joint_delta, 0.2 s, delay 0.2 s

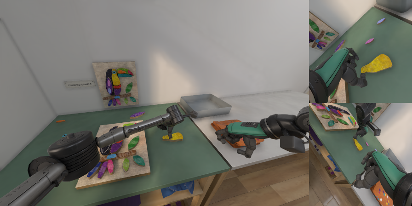R joints 59 92 -47 126 96 -55 -6, 435 -271 948, 0 0 -100, 77 64 0, 23, tips 17 21 107, 16 73 107, 6 43 74, -10 41 66, -21 39 59. L joints 81 5 -78 72 33 -87 79, 607 -51 851, -2 0 -100, -96 -27 2, 31, tips 16 -15 108, 16 -79 108, 6 -44 74, -10 -40 66, -21 -39 60. Torso joints 212. Base. Camera 168 3 1288, 87 4 -48, 4 -100 -1

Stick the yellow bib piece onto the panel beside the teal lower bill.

R501501501501501500500501t500500500i500500500m500500499r500500500l500500500 L526407449381519526545499t500500500i500500500m500500500r500500500l500500500
